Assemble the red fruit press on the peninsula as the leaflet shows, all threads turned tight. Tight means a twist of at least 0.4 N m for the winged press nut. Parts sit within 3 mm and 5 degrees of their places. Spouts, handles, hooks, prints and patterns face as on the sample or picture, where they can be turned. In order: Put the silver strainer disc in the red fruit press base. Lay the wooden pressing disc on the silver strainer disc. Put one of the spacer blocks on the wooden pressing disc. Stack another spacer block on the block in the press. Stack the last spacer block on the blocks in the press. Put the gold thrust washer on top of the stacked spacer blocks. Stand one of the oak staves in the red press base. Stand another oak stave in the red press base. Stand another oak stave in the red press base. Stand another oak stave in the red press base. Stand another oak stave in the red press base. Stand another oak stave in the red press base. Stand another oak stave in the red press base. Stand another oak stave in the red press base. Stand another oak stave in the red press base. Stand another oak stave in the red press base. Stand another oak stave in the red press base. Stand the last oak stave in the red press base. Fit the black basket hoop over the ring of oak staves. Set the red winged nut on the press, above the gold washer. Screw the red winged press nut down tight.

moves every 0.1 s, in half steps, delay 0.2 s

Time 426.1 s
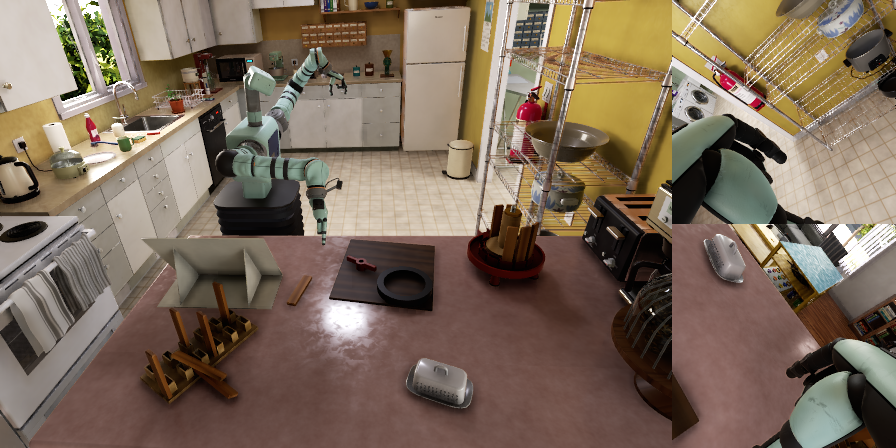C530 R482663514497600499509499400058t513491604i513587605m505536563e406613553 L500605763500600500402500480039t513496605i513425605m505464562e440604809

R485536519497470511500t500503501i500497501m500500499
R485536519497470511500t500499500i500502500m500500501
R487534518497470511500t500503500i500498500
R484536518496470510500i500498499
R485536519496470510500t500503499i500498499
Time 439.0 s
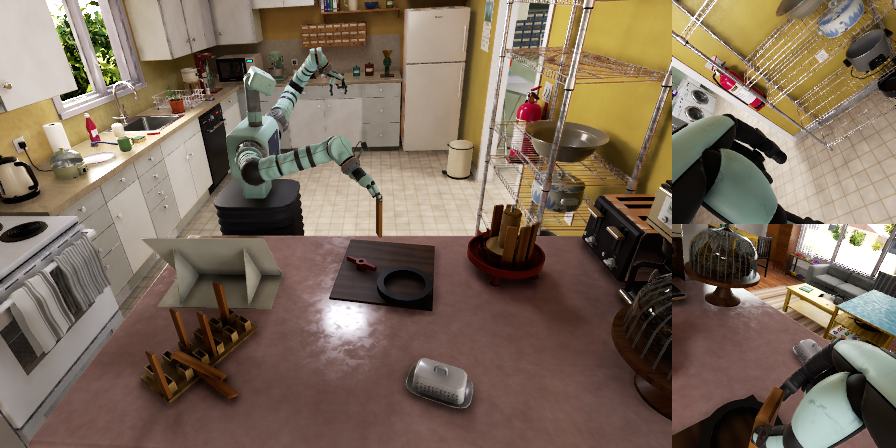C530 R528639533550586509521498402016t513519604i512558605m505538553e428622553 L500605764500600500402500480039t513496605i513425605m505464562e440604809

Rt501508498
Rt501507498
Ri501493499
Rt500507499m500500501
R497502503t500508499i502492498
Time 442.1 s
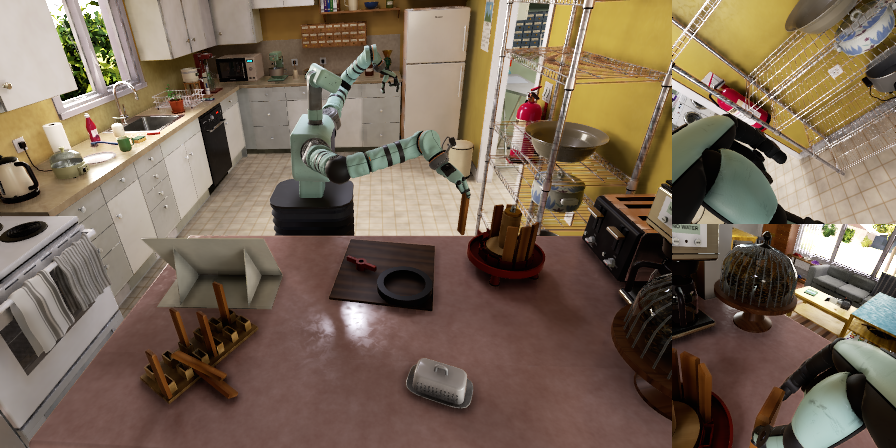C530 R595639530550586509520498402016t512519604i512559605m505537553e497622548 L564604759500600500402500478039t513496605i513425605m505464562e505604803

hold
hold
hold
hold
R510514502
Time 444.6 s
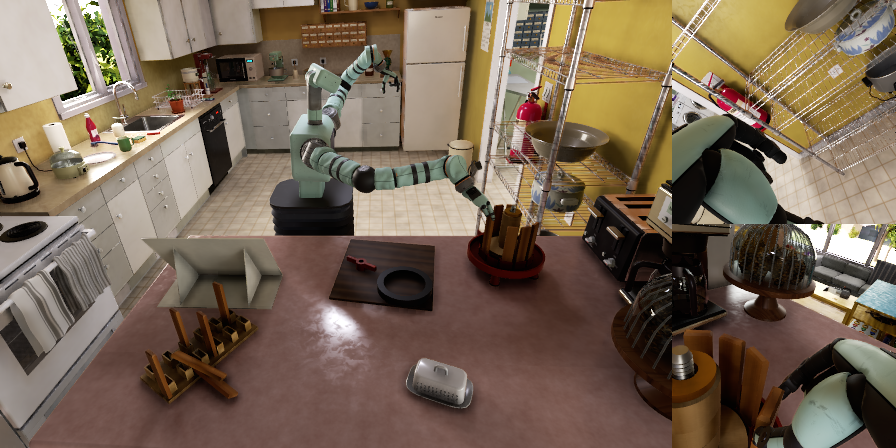C530 R619663532552585507513500401016t512519604i513559605m505537553e519637557 L565605759500600500402500479039t513496605i513425605m505464562e505604803

R496516501
hold
Rt502510498i501491498
Rt501509498
hold
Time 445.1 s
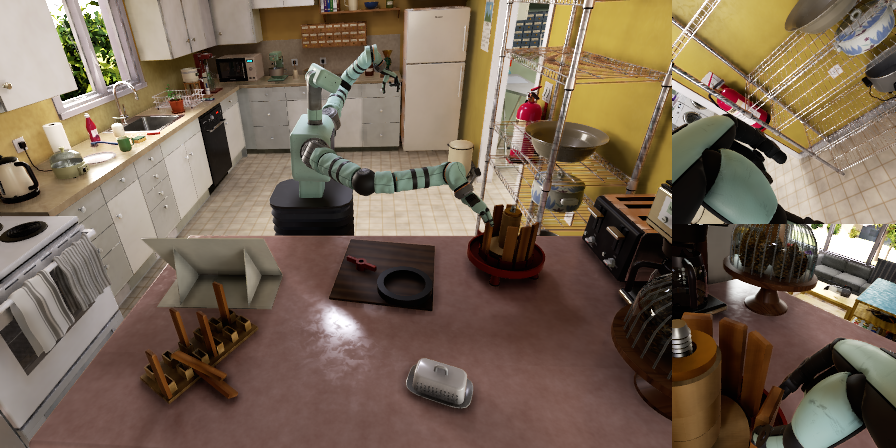C530 R619667532552585507513500401016t513519604i513559605m505537553e518639557 L565605759500600500402500479039t513496605i513425605m505464562e505604803

hold
Rt500504499i500496499
R497500500t500501500i500500501
Rt500499500i500501500
Rt500498500i500501500
Rt500498500i500502499
R499500501t500497500i500503500
Rt500495500i500506500m500499503
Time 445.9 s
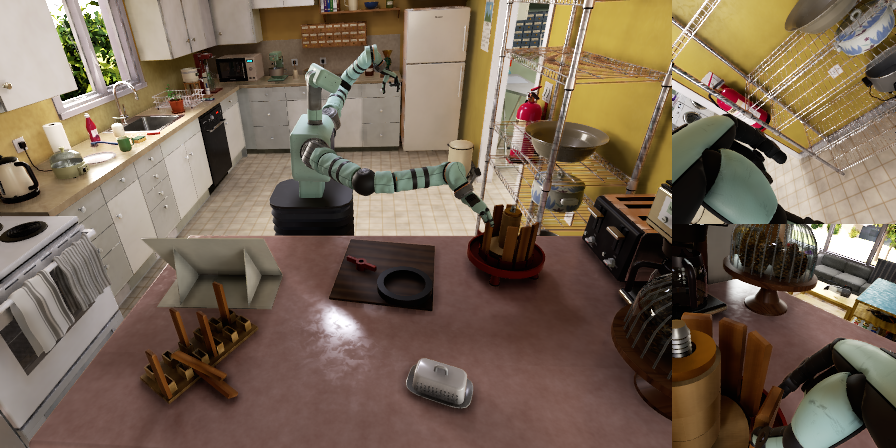C530 R619667532552585507513500401020t513517604i513561605m505537553e518638557 L565605759500600500402500479039t513496605i513425605m505464562e505604803

Rt500495500m500499506
R497500500m500499507
Rm500500505
Rm500500504
hold
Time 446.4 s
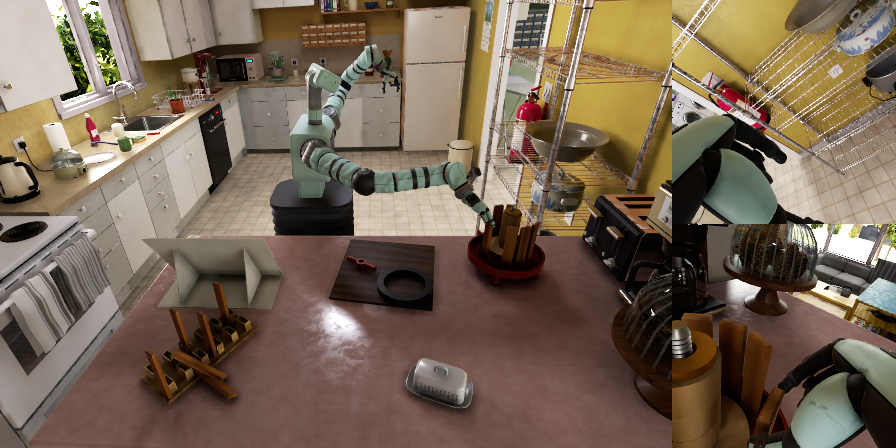C530 R619667532552585507513500401027t512512604i513567605m505536560e518638557 L565605759500600500402500479039t513496605i513425605m505464562e505604803

hold
R497486500
R497470500
R496466501
R499468501
R499482501
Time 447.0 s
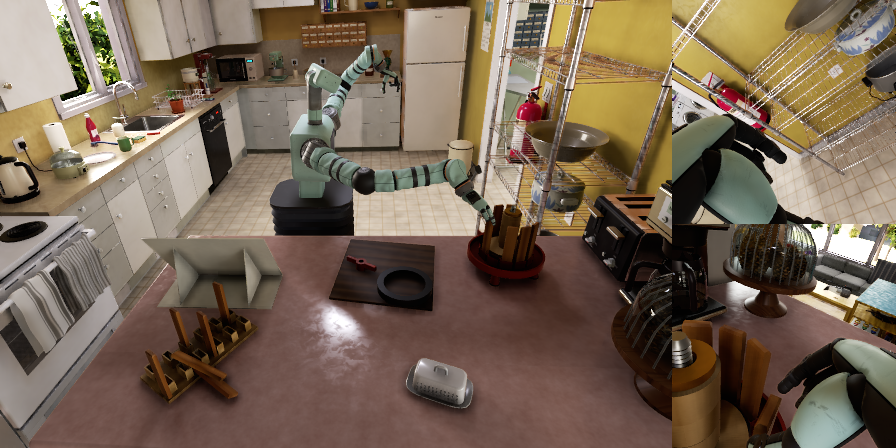C530 R619663531552585507513500401027t512512604i513567605m505536562e519636557 L565605759500600500402500479039t513496605i513425605m505464562e505604803

hold
R497500500
R497500500
hold
Rt500498501i500504501m500500504
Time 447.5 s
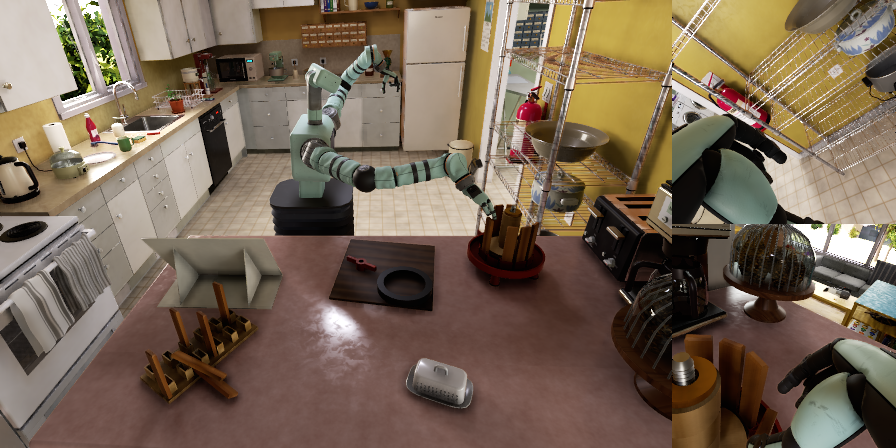C530 R619660531552585507513500401027t512512604i513567605m505536562e519635557 L565605759500600500402500479039t513496605i513425605m505464562e505604803

Rt500491501i502511501m499504519
Rt500484500i504515500m499524537
Rt500481498i505518498m500544537
Ri505513498m501545524
Rt500492498m501534507
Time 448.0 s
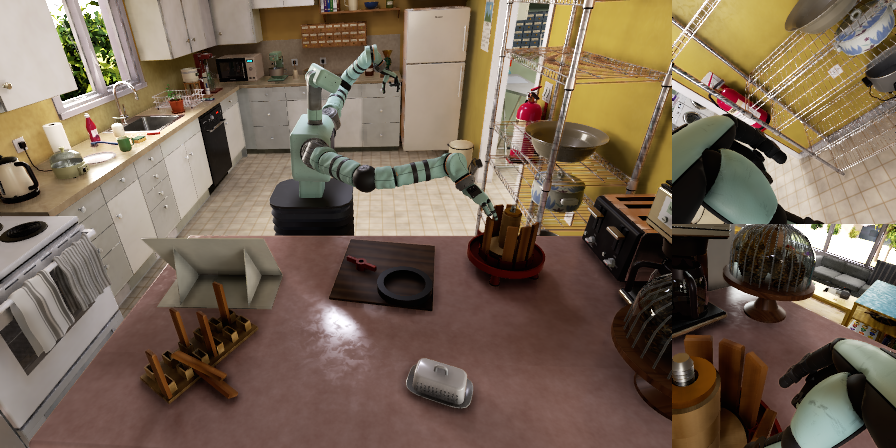C530 R619660532552585507513500401049t512501605i516579606m504546590e519635557 L565605759500600500402500479039t513496605i513425605m505464562e505604803

hold
Rm500508500
hold
hold
B498500500
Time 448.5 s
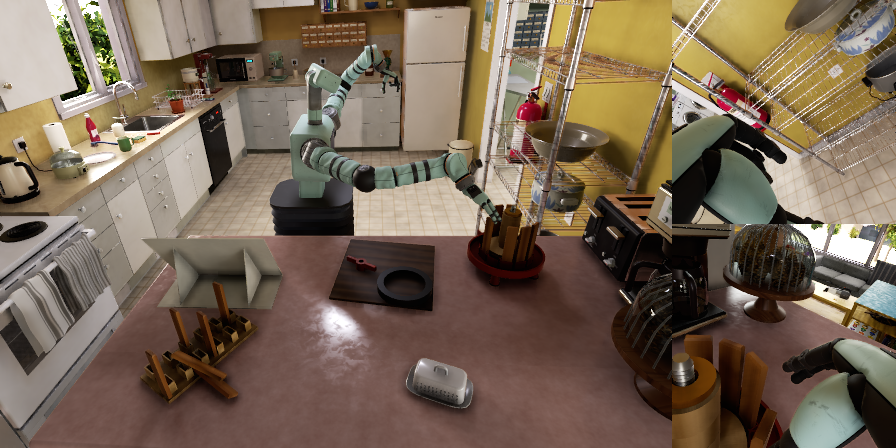C530 R619660532552585507513500401081t512490603i520589604m505589605e519635557 L565605759500600500402500479039t513496605i513425605m505464562e505604803

B490500500
B479501500
B468501499
B458501499
B450502499
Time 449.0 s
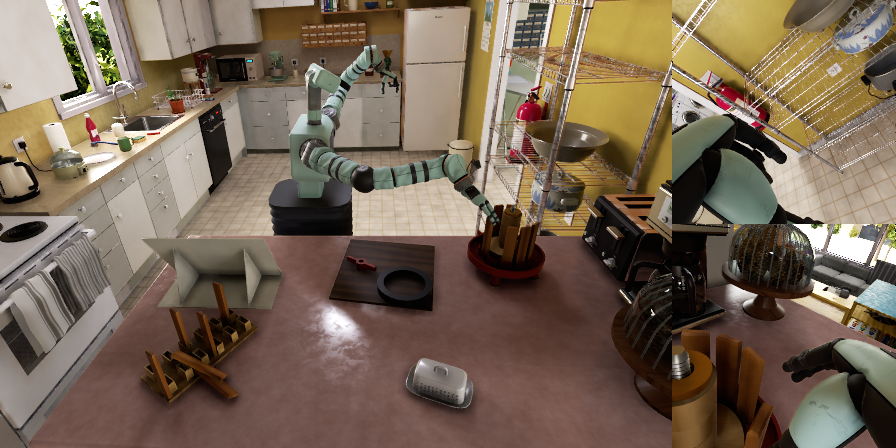C530 R615661532551585507513500401081t512490603i520589604m505590605e510635557 L561605759499600500402499479039t513496605i513425605m505464562e496604804

B443502499
B439502499
B436502499
B436502499
B436502499
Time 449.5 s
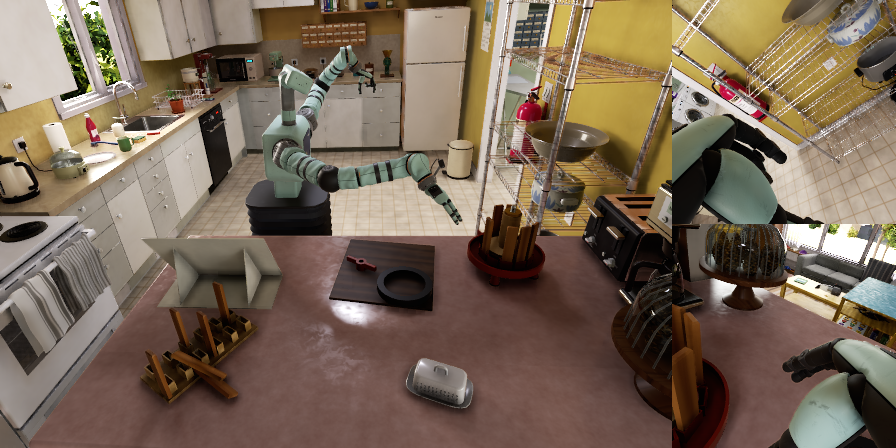C530 R582659535552585507513500401081t512490603i520589604m505590605e478635561 L529604763500600500402500479039t513496605i513425605m505464562e466604808

B439502499
B444501499
B451501500
R504506499501500501500 B459501500
B468501499
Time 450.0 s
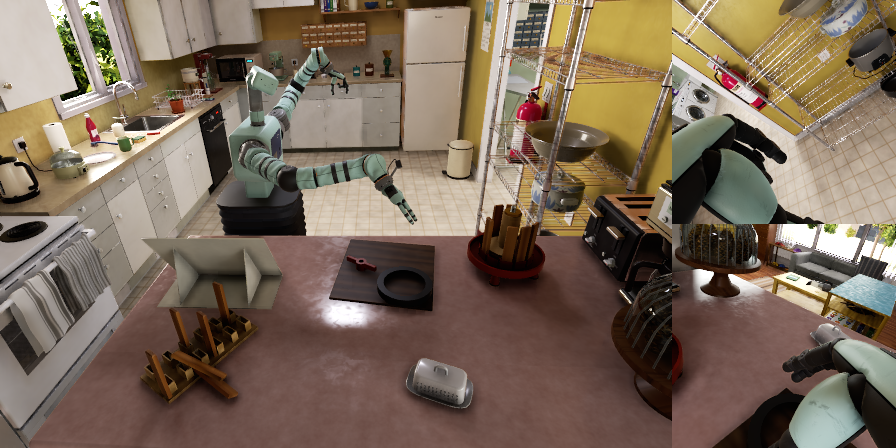C530 R548659539552585506512500401081t512490603i520589604m505590605e447636565 L495604766500600500402500479039t513496605i513425605m505464562e435604811

B479500499
B490500500
hold
hold
R504504499
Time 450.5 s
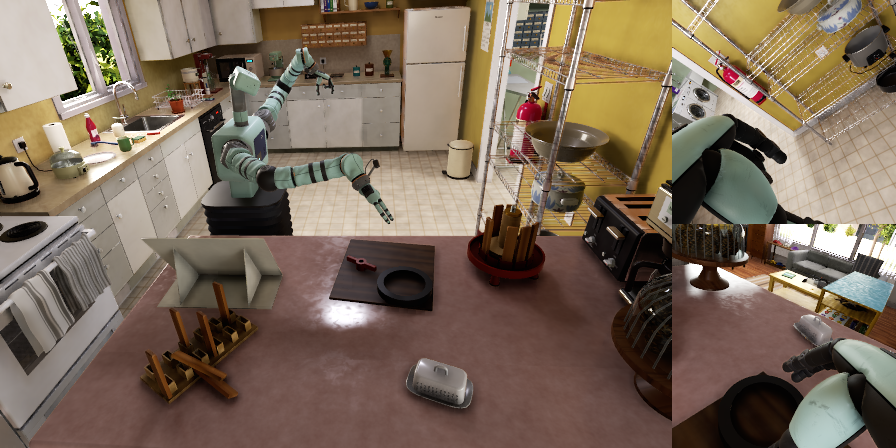C530 R535659540552585507512501401081t512490603i520589604m505590605e436636567 L483604768500600500402500479039t513496605i513425605m505464562e425604812

hold
hold
hold
hold
hold
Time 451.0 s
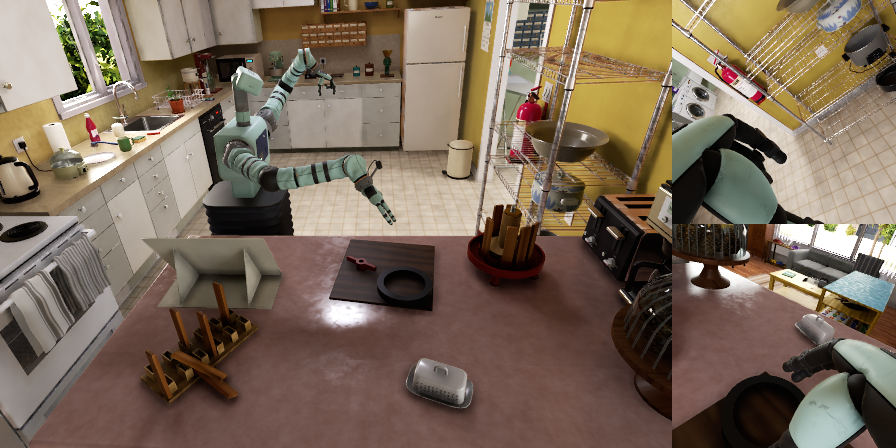C530 R536659540552585507512501401081t512490603i520589604m505590605e436635566 L484605768500600500402500479039t513496605i513425605m505464562e424604812

hold
hold
hold
hold
hold
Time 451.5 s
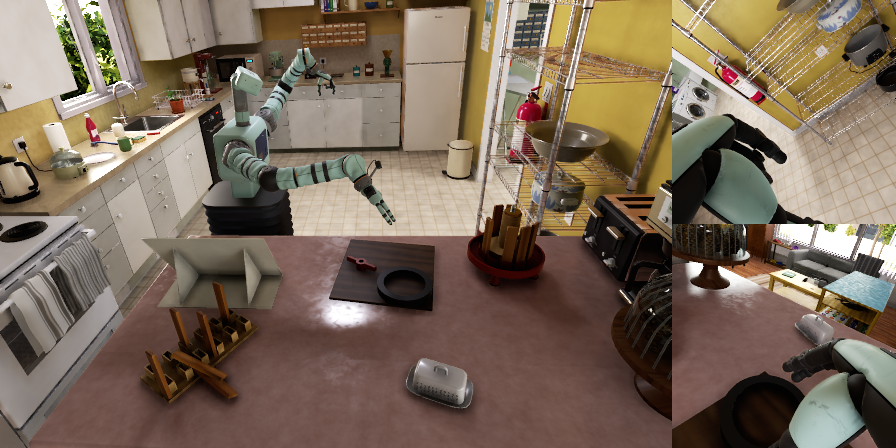C530 R536660540552585507512501401081t512490603i520589604m505590605e436635566 L485605768500600500402500479039t513496605i513425605m505464562e425604812

hold
hold
hold
R483496485500502503500t500501501i500499501m500498500
R467492471500504503500t500503501i500497501m500497500
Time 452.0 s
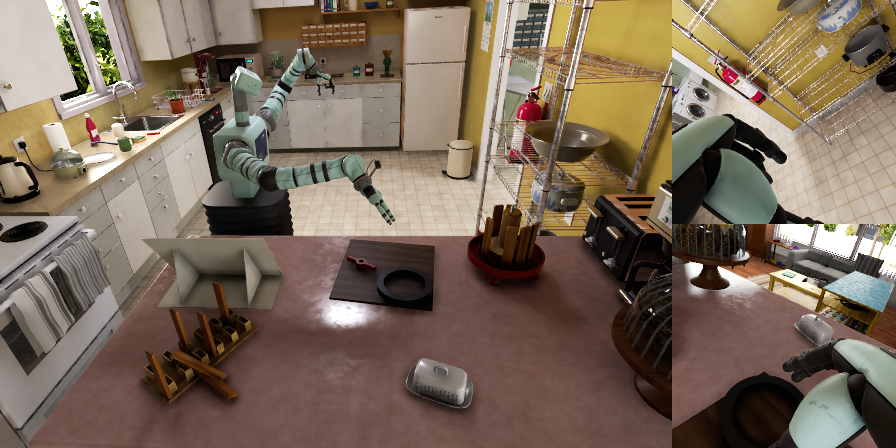C530 R536660540552585507512501401081t512490603i520589604m505590605e436635566 L484605768500600500402500479039t513496605i513425605m505464562e425604812

R450486454500508506500i500497501m500496500
R438482441500510508500t500505501i500496501m500498500
R431482436500512508500t500504501i500498500m501500500
R431482436500512508500t500508502i500497501m500498500
R429484438501512510500t500503500i500499500m500498500
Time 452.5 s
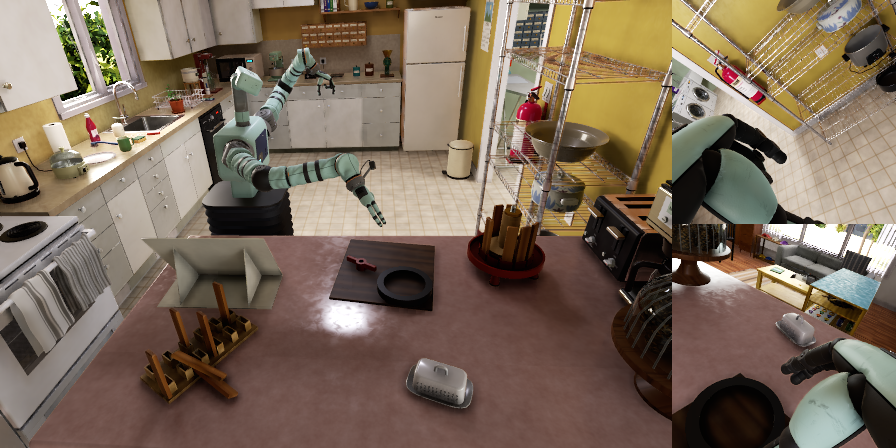C530 R525656528548588503506501400079t513494604i520585605m505587605e428632562 L484605768500600500402500479039t513496605i513425605m505464562e424604812

R426486440501512510500t500504500i500495500m500495500
R423488446500510508500i500497499m500495500
R419490447500510508500t500503500i501497500m500495500
R416492450501512510500t500503500i501496500m500495500
R416494453501512510500t500503500i500495500m500495500
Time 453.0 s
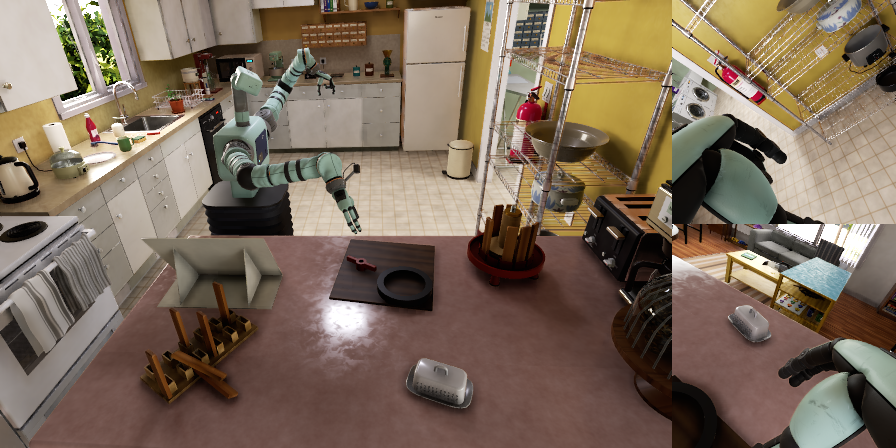C530 R505652511540592499495501400068t513500605i519580605m505582605e416627557 L484605768500600500402500479039t513496605i513425605m505464562e425604812

R416496456501512510500t500503500m500495500
R415498457501512510500t500503500i500496500m500495500
R413500458501512510500t500503500i500496500m500495500
R410500461501512510500t500503500i500495500m500495500
R408502461503512509500t500503500i500496500m500495500
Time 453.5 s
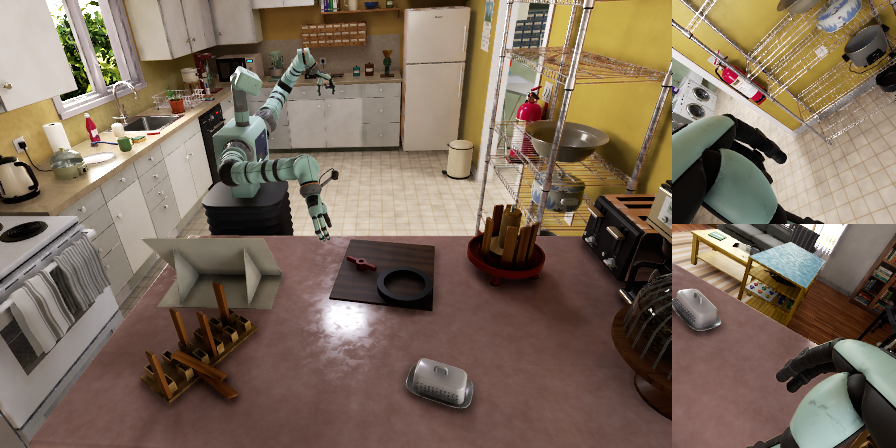C530 R482650498532595496483501401058t513504605i520574605m505574605e403621555 L484605768500600500402500479039t513496605i513425605m505464562e425604812

R406502462503512509500t500505500i500495500m500495500
R406502465501512510500t500503500i500495500m500495500
R405502467503512511500t500505500i500495500m500495500
R402502469504512510500t500503500i500495500m500495500
R400504471503512509500t500506500i500495500m500495500
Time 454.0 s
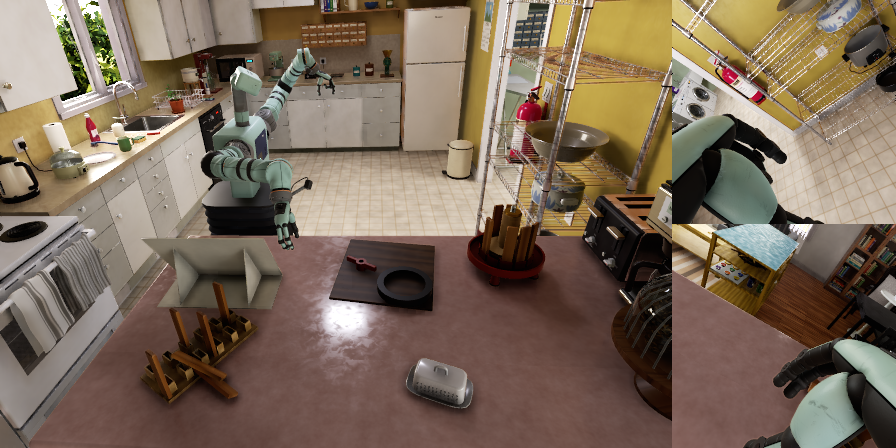C530 R456651487523597494472501404046t513509605i520567605m505567605e391613556 L484605767500600500402500479039t513496605i513425605m505464562e425604812

R399504475503512509500t500504500i500496500m500496500
R397504482503512511500t500504500i500495500m500496500
R397506488504512510500t500505500m500497500e470474515
R397508491504512510500t500505500i500496500m500496500
R397514493504514510500t500506500
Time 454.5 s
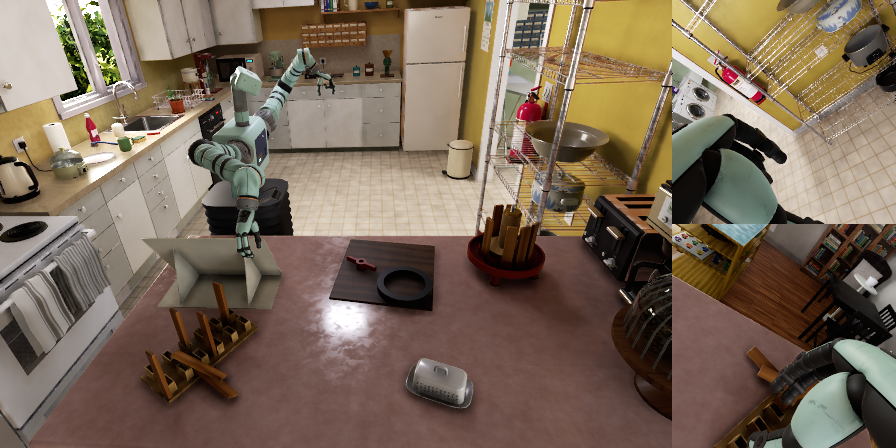C530 R429652479513599495461501408033t513515605i520560606m505560605e382604561 L484605768500600500402500479039t513496605i513425605m505464562e425604812

R403522493505514511500t500503499
R424544495505514511500t501509498i500495499m500495499
R451566497504512510500t500503500i500499500m500499500
R476566498504510507500t500507499i500496499m500497499
R494552500503508506500t499498500i500501500m500501500
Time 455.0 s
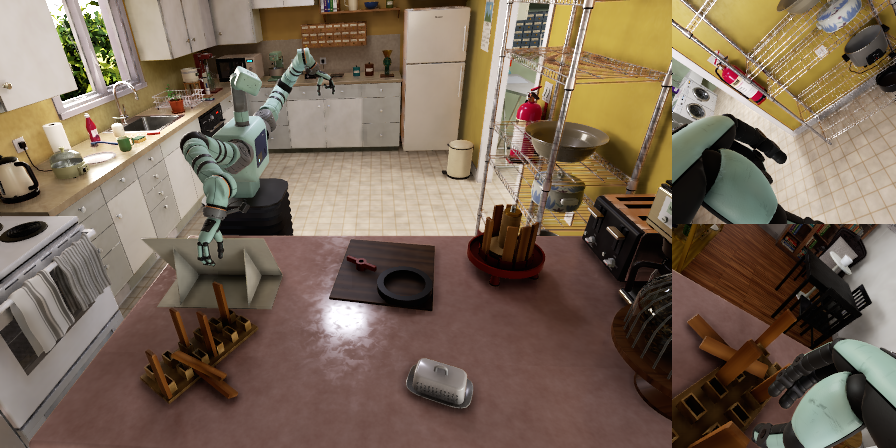C530 R404659477504600498450500413019t513523604i520555605m505555605e379602562 L484605768500600500402500479039t513496605i513425605m505464562e425604812

R501528501t500498500
R499508501
hold
hold
R501514501
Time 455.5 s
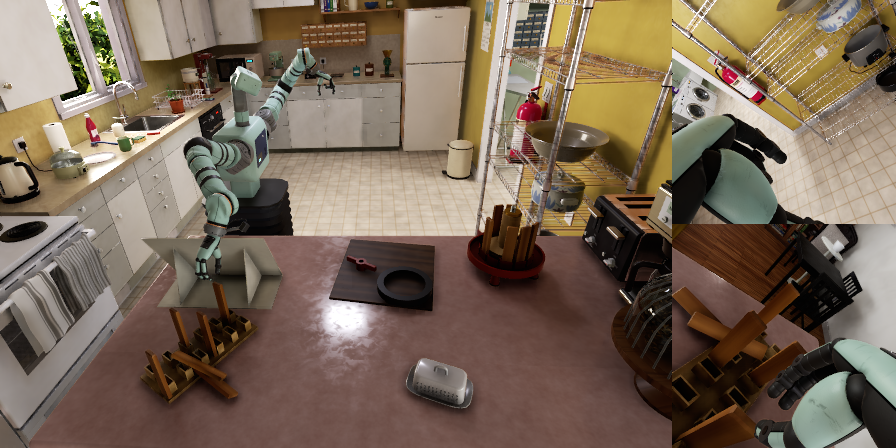C530 R402668477500600500446500416020t513523604i520555605m505555605e381604561 L484605767500600500402500479039t513496605i513425605m505464562e425604812

R507530502
R508538500
R506540500501498501500
R500536500
R499528501500500500500
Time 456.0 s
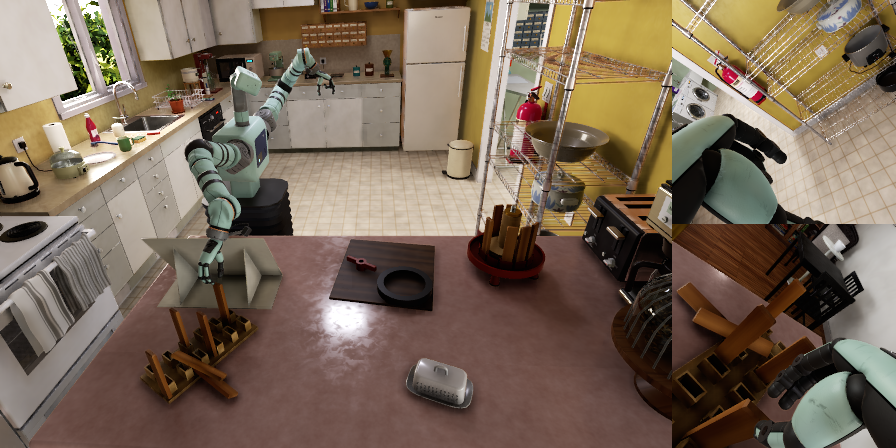C530 R404674477500600500447500415020t513523604i520555605m505555605e383607559 L484605768500600500402500479039t513496605i513425605m505464562e425604812

R499516501
hold
hold
hold
Rt500504500i500496500m500496500
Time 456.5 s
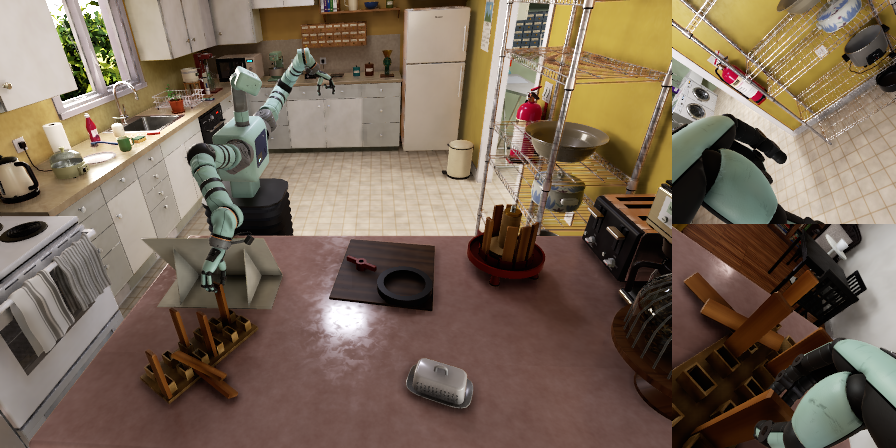C530 R404679477500600500447500415020t513523604i520555605m505555605e384609558 L484605768500600500402500479039t513496605i513425605m505464562e425604812

R499502501
Ri500496500m500496500
Rt500503500i500496500m500496500
Rt500503500i500496500m500496500
hold
hold
